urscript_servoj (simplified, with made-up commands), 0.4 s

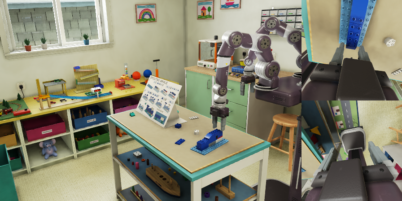R joints -30 27 20 114 0 20 31, 349 -21 165, 0 0 -100, 0 -100 0, 94. L joints 71 22 45 107 1 6 27, 152 456 94, 0 0 -100, 99 16 0, 43. Torso joints 741. Base. Camera -860 1507 731, 82 -49 -31, -53 -85 -5
right: servoj([-0.5303, 0.4661, 0.3446, 1.9867, -0.0051, 0.3441, 0.5352])
right: rq_move(0)
left: servoj([1.2409, 0.3916, 0.7802, 1.8665, 0.0191, 0.0998, 0.4697])
left: rq_move(138)
set_torso([0.741])
set_base([0.000, 0.000, 0.0000])

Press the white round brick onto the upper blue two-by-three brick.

right: servoj([-0.5309, 0.4671, 0.3445, 1.9856, -0.0053, 0.3444, 0.5359])
left: servoj([1.1519, 0.3180, 0.6915, 1.8823, 0.0245, 0.2417, 0.6663])
left: rq_move(121)
set_base([0.000, 0.000, -0.0002])
